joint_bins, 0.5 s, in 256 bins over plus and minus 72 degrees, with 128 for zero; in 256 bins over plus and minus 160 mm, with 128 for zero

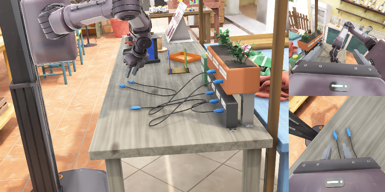R joints 106 36 -120 114 -42 26 -129, 368 -15 881, -27 46 -84, 86 50 0, 34. L joints 69 62 -39 110 -49 49 -91, 449 79 1235, -6 -98 -19, -98 2 18, 110. Torso joints 679. Base. Camera 150 -1510 1342, 17 92 -36, 97 -21 -8

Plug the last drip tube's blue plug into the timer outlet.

122 116 127 120 131 132 117 79 128 128 128 128 128 128 128 255 128 128 128 128
